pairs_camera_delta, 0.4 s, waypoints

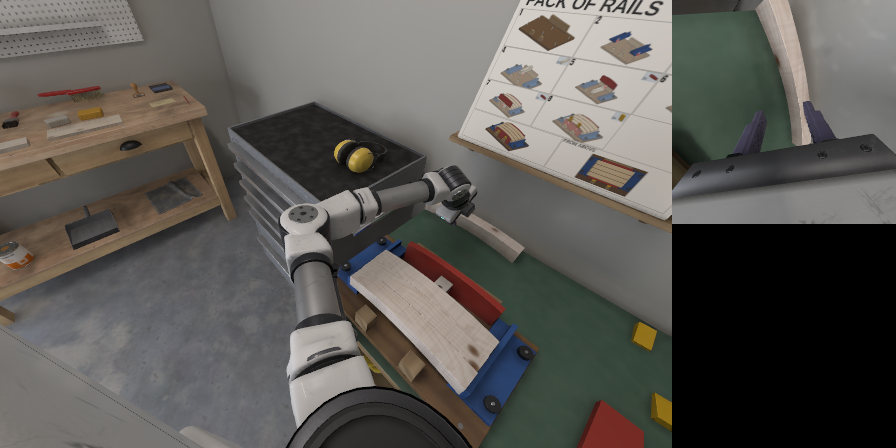R 372 -31 795, 47 28 84, 61 -79 -8, 52. Base. Head 22 45. Camera 663, 0 -71 -71

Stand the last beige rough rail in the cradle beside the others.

position x=+83 y=+9 z=+71 rotation rx=-5.2 ry=-4.5 rz=+4.2 | head pan=-0.1 tilt=+0.0
